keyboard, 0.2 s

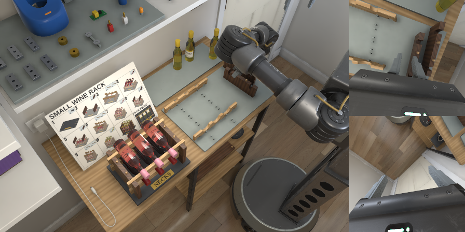R 595 926 1220, 0 100 0, -99 0 -15, 110. L 298 1081 935, -22 95 22, 70 0 72, 28. Base. Camera 1216, 0 84 54, 100 0 0

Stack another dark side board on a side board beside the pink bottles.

L> d19 f12 w11 k1 l1
